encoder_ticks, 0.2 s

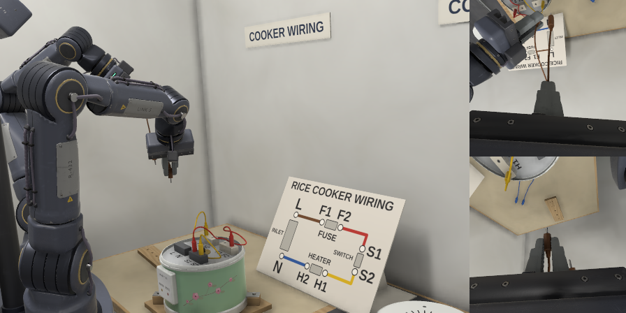R joints -59 10 -29 102 20 56 -60, 372 34 359, 11 61 -79, -98 17 -1, 10. L joints -18 -9 38 90 -36 78 40, 340 75 533, 71 -13 -70, 18 98 0, 0. Torso joints 507. Base. Camera 17 -1198 606, 40 90 -17, 91 -41 -7
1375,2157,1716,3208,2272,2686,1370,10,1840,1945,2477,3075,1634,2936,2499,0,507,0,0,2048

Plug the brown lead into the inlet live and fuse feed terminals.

1374,2111,1720,3151,2249,2768,1408,0,1838,1922,2471,3115,1661,2937,2511,0,507,0,0,2048
